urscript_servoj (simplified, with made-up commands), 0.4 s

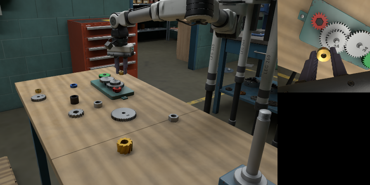R joints -26 105 98 106 -104 -79 -117, 678 -214 101, -1 1 -100, 64 -77 -2, 26. Torso joints 616. Base. Camera 1177 698 416, -51 -78 -38, -84 55 0
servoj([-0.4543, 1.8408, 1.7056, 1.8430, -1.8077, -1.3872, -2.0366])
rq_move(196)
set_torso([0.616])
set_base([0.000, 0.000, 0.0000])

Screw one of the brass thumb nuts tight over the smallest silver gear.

servoj([-0.3805, 1.8026, 1.7463, 1.7370, -1.7768, -1.3700, -2.1155])
rq_move(255)
